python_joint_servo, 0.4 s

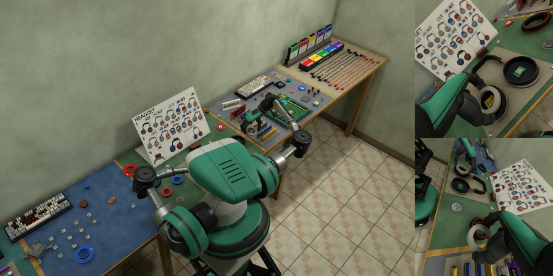R joints 124 96 -110 75 123 -88 -80, 387 -562 101, 0 1 -100, 50 87 0, 67, tips 15 5 124, 24 86 125, 6 88 126, -10 41 65, -21 40 58. L joints 104 -4 -101 109 53 -83 104, 348 -182 45, 2 -3 -100, -96 27 -2, 66, tips 14 -6 124, 23 -87 125, 6 -88 125, -10 -41 65, -22 -39 58. Torso joints 221. Base. Camera -499 591 1426, 53 -49 -70, -68 -73 0
right.servo_j([2.166, 1.682, -1.927, 1.304, 2.145, -1.539, -1.403])
right.gripper.move(0.067)
right.move_thumb(0.015, 0.005, 0.124)
right.move_index(0.024, 0.086, 0.125)
right.move_middle(0.006, 0.088, 0.126)
right.move_ring(-0.010, 0.041, 0.065)
right.move_little(-0.021, 0.040, 0.058)
left.servo_j([1.815, -0.063, -1.765, 1.911, 0.919, -1.457, 1.817])
left.gripper.move(0.066)
left.move_thumb(0.014, -0.006, 0.124)
left.move_index(0.023, -0.087, 0.125)
left.move_middle(0.006, -0.088, 0.125)
left.move_ring(-0.010, -0.041, 0.065)
left.move_little(-0.022, -0.039, 0.058)
torso.move(0.221)
base.move(0.000, 0.000, 0.000)

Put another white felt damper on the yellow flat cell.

right.servo_j([2.165, 1.682, -1.929, 1.304, 2.145, -1.537, -1.404])
right.gripper.move(0.065)
right.move_thumb(0.015, 0.006, 0.124)
right.move_index(0.024, 0.085, 0.125)
right.move_middle(0.006, 0.087, 0.126)
left.servo_j([1.763, -0.054, -1.736, 1.910, 0.883, -1.495, 1.788])
left.gripper.move(0.072)
left.move_thumb(0.015, -0.003, 0.124)
left.move_index(0.023, -0.091, 0.125)
left.move_middle(0.006, -0.091, 0.125)
left.move_little(-0.021, -0.039, 0.058)
